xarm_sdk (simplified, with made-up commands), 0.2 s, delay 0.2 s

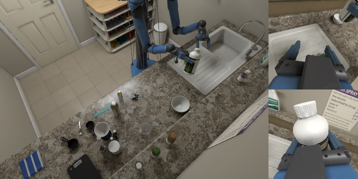R 719 -138 281, 99 16 2, 13 -87 48, 89. L 634 130 192, 71 -50 -50, -57 -82 0, 88. Base. Camera 1102 -990 1215, -43 29 -86, 61 79 -4
right.set_servo_cartesian([718.8, -138.5, 280.7, 87.1, -61.6, 101.9])
right.set_gripper_position(801)
left.set_servo_cartesian([633.6, 130.3, 192.1, 179.6, -59.8, -34.8])
left.set_gripper_position(797)
base.move(0.0, 0.0, 0.0)

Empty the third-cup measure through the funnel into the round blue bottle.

right.set_servo_cartesian([718.2, -138.5, 244.6, 86.6, -61.4, 102.3])
right.set_gripper_position(752)
left.set_servo_cartesian([633.8, 130.3, 154.2, 179.6, -59.8, -34.8])
base.move(0.0, 0.1, 0.0)
